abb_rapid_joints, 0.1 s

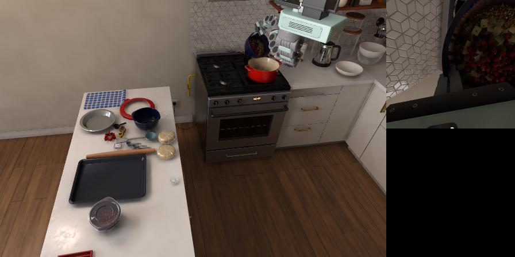R joints 91 18 -35 15 -13 -31 53, 687 -457 365, 70 -10 -71, -70 9 -71, 3. Torso joints 490. Base. Camera -634 1568 1337, 53 -53 -66, -70 -71 0
MoveAbsJ [91.3,17.8,-35.1,15.5,-12.9,-31.3,52.7], vmax, fine, tool0;
g_MoveTo 2.9;
Set_torso [490.0];
Set_base [0.0,0.0,0.0];

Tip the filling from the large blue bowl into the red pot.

MoveAbsJ [87.4,14.8,-34.9,19.3,-13.8,-32.2,45.1], vmax, fine, tool0;
g_MoveTo 0.0;
Set_torso [485.9];
Set_base [-0.1,0.1,0.0];
